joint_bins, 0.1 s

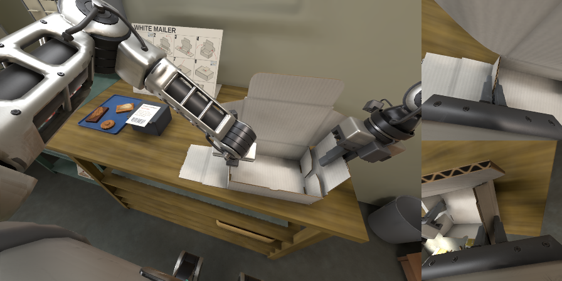R joints 104 55 -112 106 -72 66 39, 426 -195 110, -3 28 -96, 10 -95 -29, 12. L joints 100 14 -125 111 -124 66 116, 441 47 29, 48 5 -88, 10 -100 0, 2. Torso joints 382. Base. Head 17 48. Camera 115 23 453, 64 19 -74, 29 -96 0

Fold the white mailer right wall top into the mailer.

128 128 128 128 128 128 128 27 128 128 128 128 128 128 128 0 128 128 128 128 128 128
